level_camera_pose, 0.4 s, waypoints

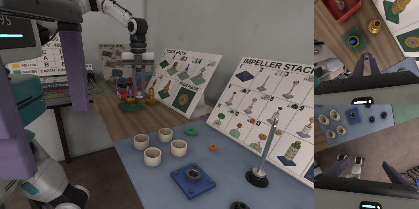R -119 104 181, 0 100 0, 3 0 -100, 128. L -72 226 695, 1 100 0, 100 -1 5, 19. Base. Camera 330, 1 38 93, 100 -2 0
R470526295500600500503500400128 L482556424501600500600499505019 B500500500

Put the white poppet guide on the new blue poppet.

L471551438500600500600500505007
